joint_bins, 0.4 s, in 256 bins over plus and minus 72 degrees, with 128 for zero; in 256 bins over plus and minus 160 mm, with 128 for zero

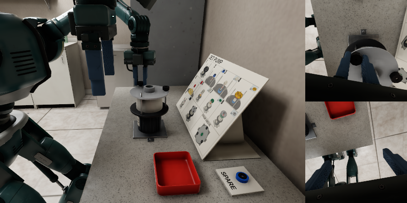R joints 122 59 -95 108 -66 106 -127, 390 -265 304, 0 1 -100, 0 -100 -1, 110. L joints 126 20 -125 96 123 -69 136, 458 86 183, 0 0 -100, 97 -23 0, 23. Torso joints 331. Base. Camera 458 -615 404, 6 92 -40, 100 -7 0

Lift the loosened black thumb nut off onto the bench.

128 128 128 128 128 128 128 255 131 127 126 127 132 129 139 0 129 128 128 128
